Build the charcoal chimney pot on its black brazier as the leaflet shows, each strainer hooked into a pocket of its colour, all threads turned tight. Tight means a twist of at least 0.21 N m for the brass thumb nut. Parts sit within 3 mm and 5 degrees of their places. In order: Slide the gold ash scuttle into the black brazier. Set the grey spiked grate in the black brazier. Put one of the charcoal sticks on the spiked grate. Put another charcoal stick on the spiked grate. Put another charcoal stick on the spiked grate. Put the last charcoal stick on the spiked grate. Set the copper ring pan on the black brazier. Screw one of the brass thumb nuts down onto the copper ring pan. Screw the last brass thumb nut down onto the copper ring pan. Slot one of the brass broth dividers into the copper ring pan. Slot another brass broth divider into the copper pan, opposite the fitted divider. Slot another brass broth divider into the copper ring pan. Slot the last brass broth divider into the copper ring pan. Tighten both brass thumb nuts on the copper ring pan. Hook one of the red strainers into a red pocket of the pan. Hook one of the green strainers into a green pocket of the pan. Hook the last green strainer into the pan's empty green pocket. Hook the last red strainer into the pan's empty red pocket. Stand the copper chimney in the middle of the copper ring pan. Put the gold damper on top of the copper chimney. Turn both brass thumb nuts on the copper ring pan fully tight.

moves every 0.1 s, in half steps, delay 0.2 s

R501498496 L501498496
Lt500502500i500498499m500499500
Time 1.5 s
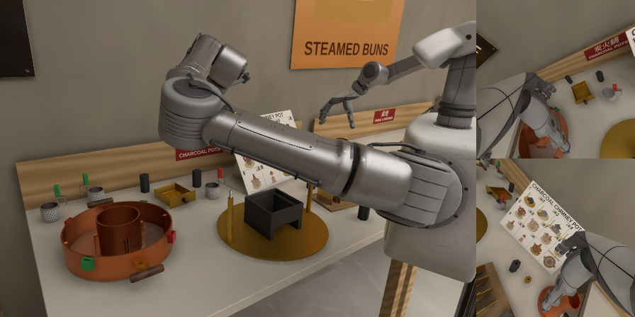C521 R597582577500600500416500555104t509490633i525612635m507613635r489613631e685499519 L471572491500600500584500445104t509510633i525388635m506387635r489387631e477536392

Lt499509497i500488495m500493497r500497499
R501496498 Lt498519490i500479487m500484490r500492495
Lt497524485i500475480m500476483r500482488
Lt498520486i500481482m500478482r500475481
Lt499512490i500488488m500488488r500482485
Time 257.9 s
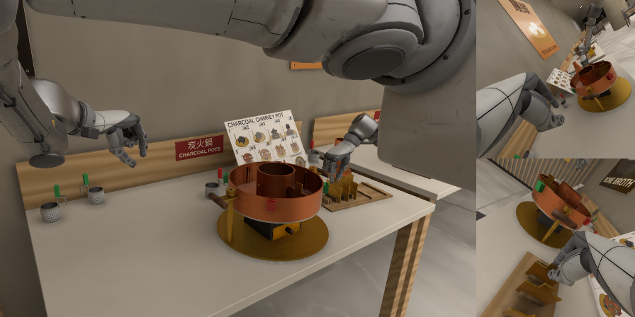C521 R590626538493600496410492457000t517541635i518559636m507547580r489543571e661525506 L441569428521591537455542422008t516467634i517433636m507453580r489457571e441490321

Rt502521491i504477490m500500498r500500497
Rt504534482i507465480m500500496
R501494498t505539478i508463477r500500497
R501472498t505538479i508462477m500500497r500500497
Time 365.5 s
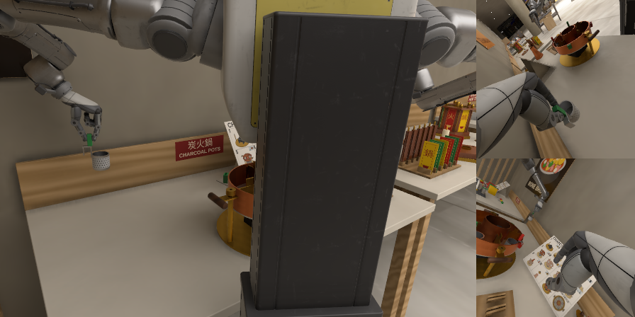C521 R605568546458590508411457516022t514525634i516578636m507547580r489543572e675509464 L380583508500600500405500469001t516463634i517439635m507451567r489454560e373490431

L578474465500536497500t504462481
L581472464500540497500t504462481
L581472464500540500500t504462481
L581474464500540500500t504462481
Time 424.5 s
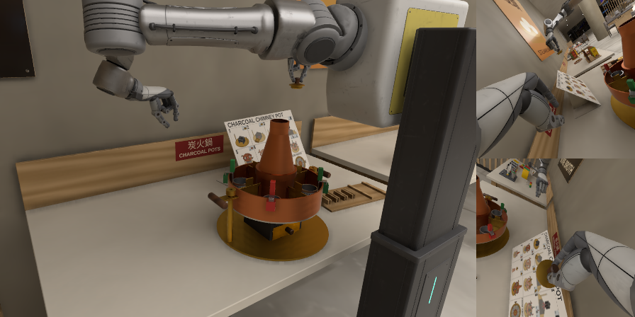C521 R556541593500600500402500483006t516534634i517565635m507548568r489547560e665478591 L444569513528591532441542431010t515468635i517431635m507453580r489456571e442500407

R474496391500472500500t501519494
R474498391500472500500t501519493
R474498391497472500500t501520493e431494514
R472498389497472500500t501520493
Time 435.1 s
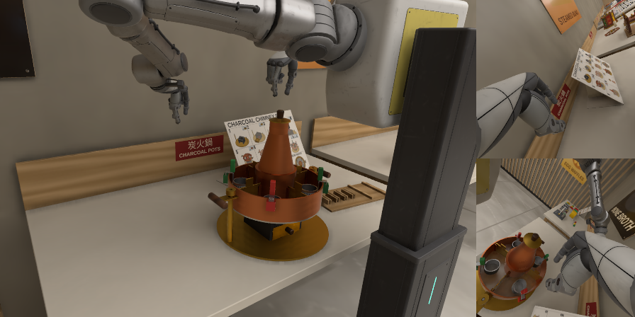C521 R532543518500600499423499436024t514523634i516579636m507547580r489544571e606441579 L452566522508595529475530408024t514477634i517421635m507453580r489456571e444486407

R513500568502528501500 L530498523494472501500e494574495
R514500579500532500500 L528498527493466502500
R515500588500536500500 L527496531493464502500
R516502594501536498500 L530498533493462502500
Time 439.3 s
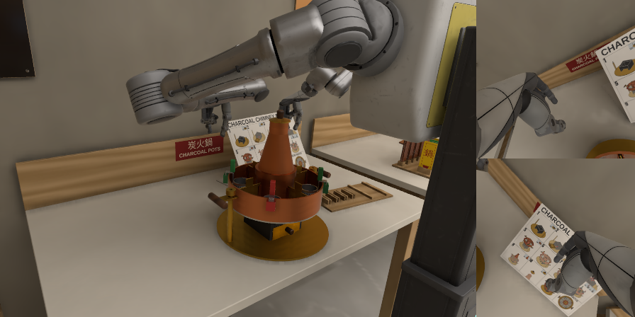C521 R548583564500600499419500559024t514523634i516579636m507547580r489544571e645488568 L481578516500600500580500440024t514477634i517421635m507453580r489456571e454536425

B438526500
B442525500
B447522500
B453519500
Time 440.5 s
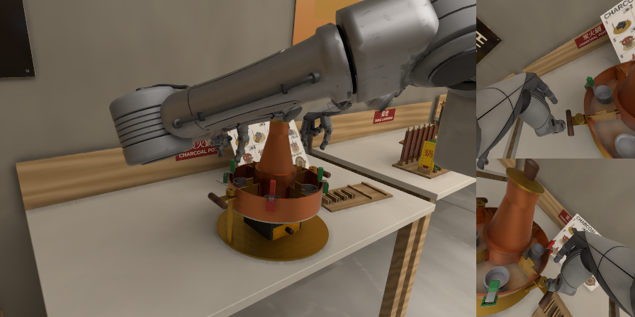C521 R560583508500600500419500559024t514523634i516579636m507547580r489544571e656489512 L493578460500600501580500441024t514477634i517421635m507453580r489456571e466536370

hold
hold
hold
hold
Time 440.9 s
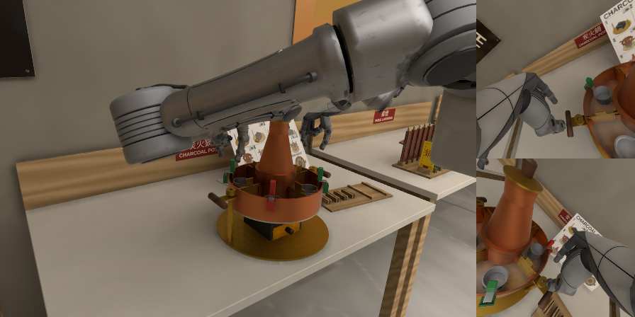C521 R560583509500600499419500559024t514523634i516579636m507547580r489544571e656488512 L493578461500600500580500441024t514477634i517421635m507453580r489456571e466536370

hold
hold
R509512505 L506520505
R516528512500502500500 L512542514500502500500
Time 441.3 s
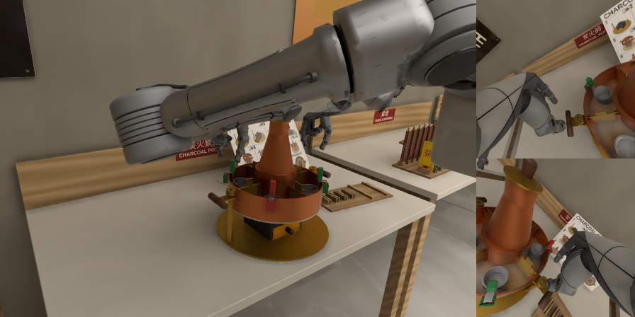C521 R560583509500600499419500559024t514523634i516579636m507547580r489544571e656489512 L493578461500600500580500441024t514477634i517421635m507453580r489456571e466536370

R516538515 L513556515
R510536510 L509556512
R506526502 L505544504
R504514498 L503526500
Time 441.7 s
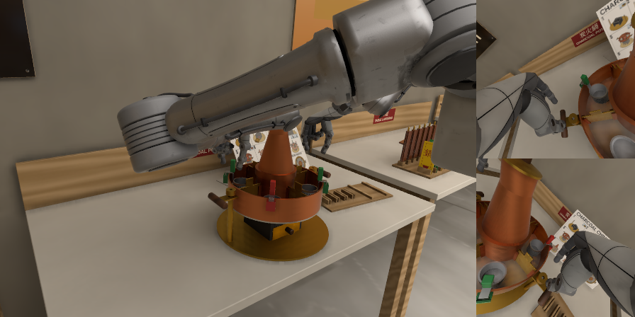C521 R562587510500600499420500560024t514523634i516579636m507547580r489544571e658492512 L494584463500600500580500440024t514477634i517421635m507453580r489456571e468541371

R501504498 L501510496
R500502497 L500504497
hold
hold
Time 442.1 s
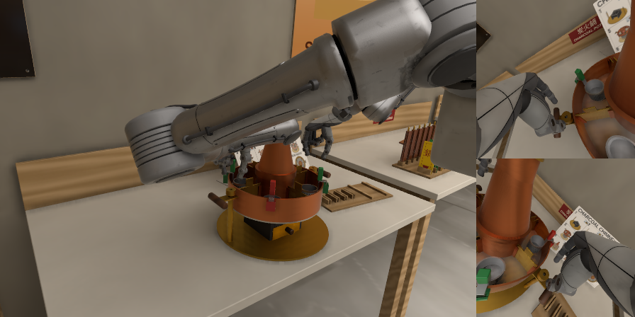C521 R563592512500600499420500560024t514523634i516579636m507547580r489544571e658496513 L495592464500600500580500440024t514477634i517421635m507453580r489456571e470544371

hold
hold
R502498497
hold
hold
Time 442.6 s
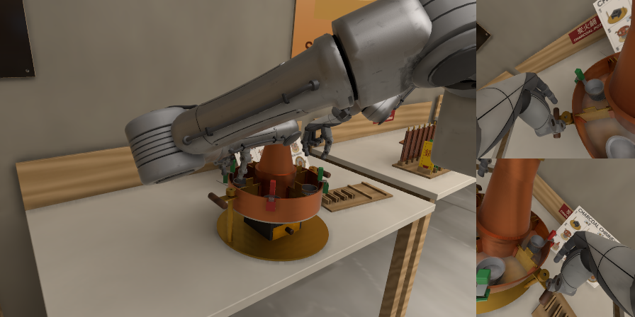C521 R562593511500600499420500560024t514523634i516579636m507547580r489544571e658496513 L495593464500600500580500440024t514477634i517421635m507453580r489456571e470545371

L501496496
hold
R502498497 L501498498
Le498494506
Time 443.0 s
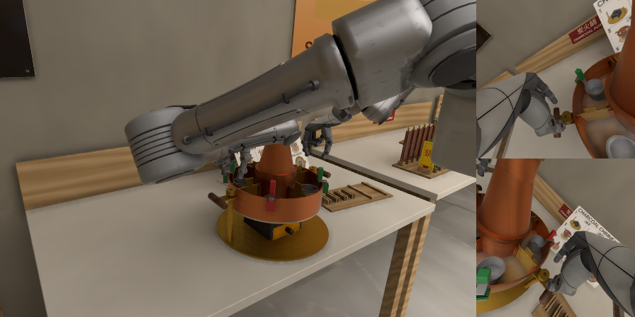C521 R563593511500600499420500560024t514523634i516579636m507547580r489544571e658496513 L495592464500600500580500440024t514477634i517421635m507453580r489456571e470544371

hold
R501510498 L500508497
R498530499e486524502 L498530496
R497542498e483532502 L498544496e507512498
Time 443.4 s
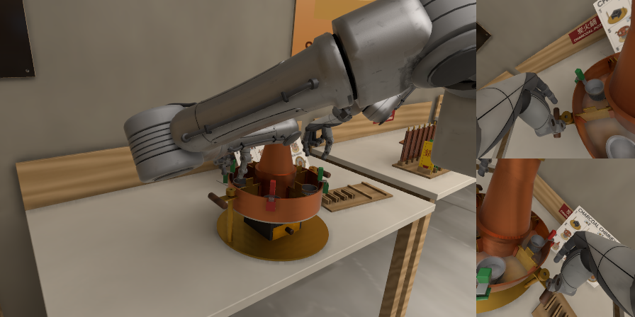C521 R563593511500600499420500560024t514523634i516579636m507547580r489544571e659496512 L495592464500600500580500440024t514477634i517421635m507453580r489456571e470544371

R500542497e486536499 L500544497e511520496
R501538498e490534500 L500538497e511520496
R501532498502500501500 L502534497
R501522496 L502522497
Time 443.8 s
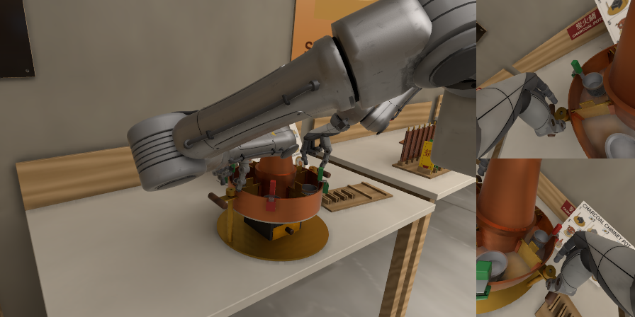C521 R562601511500600499420501560024t514523634i516579636m507547580r489544571e657502513 L494601464500600500580500440024t514477634i517421635m507453580r489456571e471547370

R502510497 L502510497
hold
hold
hold
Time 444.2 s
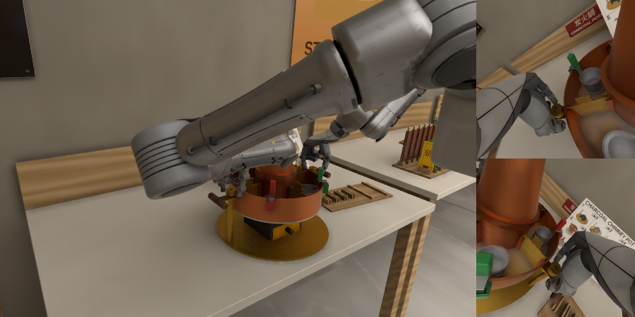C521 R563606511500600500420500560024t514523634i516579636m507547580r489544571e656507512 L495605464500600500580500440024t514477634i517421635m507453580r489456571e473549369

hold
hold
R498498499
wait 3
R501498498t500503500i500496500 Lt501495500i500503500
Rt501505501i500494500 Lt501493500i500504500
hold
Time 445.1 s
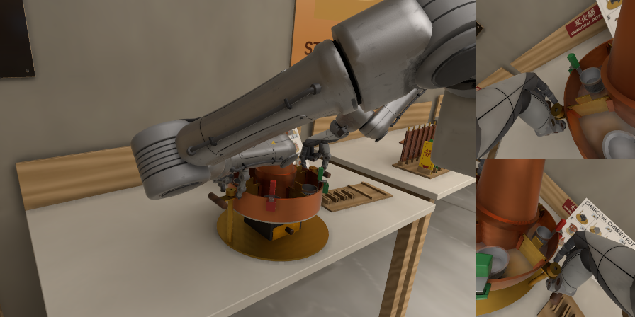C521 R562606511500600500420500560024t514523634i516579636m507547580r489544571e656507512 L495605464500600500580500440024t514477634i517421635m507453580r489456571e473549369

Rt501504500i500494500 Lt501495500i500504500
Rt501505500i500494500 Lt501496500i500504500
Rt501505500i500494500 Lt501496500i500504500
Rt501504500i500499500 Lt500501500i500504500
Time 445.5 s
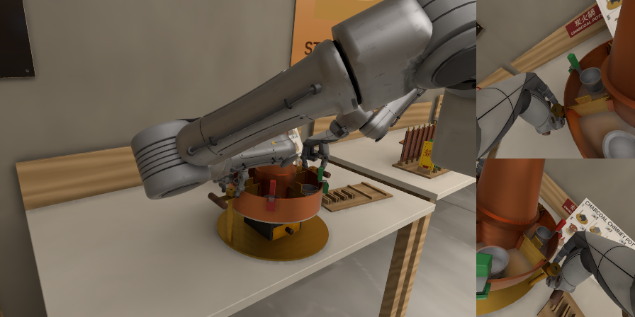C521 R562606511500600500420500560016t515528634i516572636m507547580r489544571e656507512 L495605464500600500580500440015t515470634i517425635m507453580r489456571e473549369

Rt500506498i501491497 Li500504500
Rt502521493i504476492m500500497r500500498 Lt501491497i501507498r500500499
Rt504535485i507464483r500500497 Lt503476492i503521493m500500497r500500497
Rt505539483i508461481m500500496r500500497 Lt503469489i504527489
Rt505539483m500500497r500500497 L501498498t503471490m500500496r500500497
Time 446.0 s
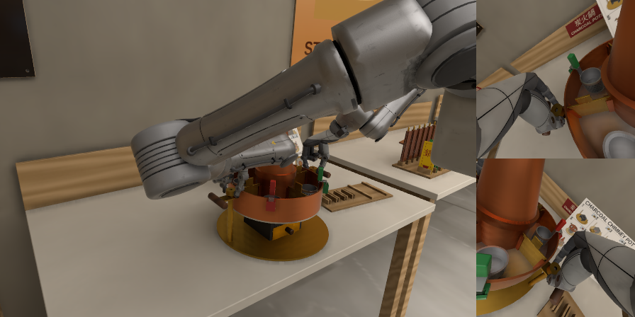C521 R562606511500600500420500560011t515531634i516570635m507547580r489544571e656507512 L494605464500600500580500440013t515470634i517428636m507453580r489456571e473549369

R501496498500506500500t505538483m500500497r500500497 L501498498500504500500t503468488i504529488m500500497r500500497
R501496498500514500500t505538483m500500497r500500497 L501498498500512500500t504465485i506532486m500500497r500500497
R502498497500524500500t505538483m500500497r500501497 L501498498500526500500t505461482i507536483m500500497r500500497
R502498497501538498500t504538483m500500497r500501497 L501498498500538500500t504461482m500500497r500499497
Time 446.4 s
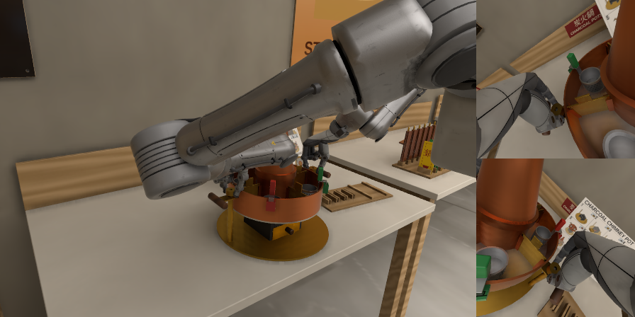C521 R562606511500600500421500562010t516532634i516569635m507547575r489544566e656507512 L495606463500600500579500438010t516468634i516430635m507453576r489456567e473549369

R501498496501548498500t504538482m500500497r500501497e467516500 L500498500500546500500t504462483m500500497r500499497
R500498497500552500500t504539482m500500497r500501497 L504496501501552498500t504463483m500500497r500499497
R500498497500552500500t504538482m500500497 L506496502501552498500t504463483m500500497r500499497e476460479
R501498496500548500500t505539482m500501498r500501498 L508496503501548498500t504463483m500500497
